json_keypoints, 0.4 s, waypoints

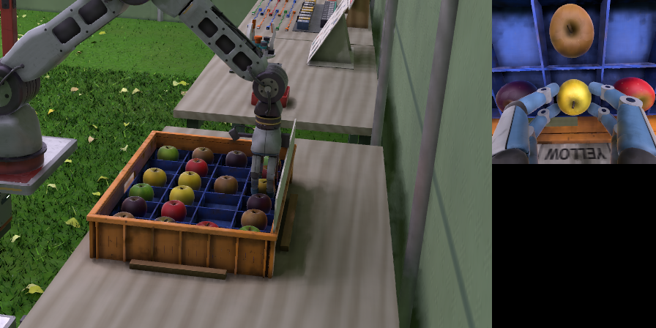R 931 -16 71, 1 0 -100, 0 100 0, 43, tips 19 -29 146, 18 30 147, -18 28 146, -18 -30 146. Base. Camera 1075 -1788 797, -10 93 -35, 99 13 6
{"arm": {"points": [930.5, -16.3, 190.7, 931.2, -48.0, 70.8, 931.5, 15.1, 70.7], "thumb": [18.6, -29.2, 146.3], "index": [18.4, 29.9, 146.6], "middle": [-18.4, 28.2, 146.5], "ring": [-18.4, -30.1, 146.5]}, "base": [0.0, 0.0, 0.000]}

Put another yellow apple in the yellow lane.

{"arm": {"points": [913.1, -16.5, 228.1, 913.8, -57.4, 108.1, 914.1, 24.2, 108.1], "thumb": [18.7, -38.8, 146.3], "index": [18.4, 39.0, 146.6], "middle": [-18.4, 39.4, 146.4], "ring": [-18.4, -38.7, 146.5]}}
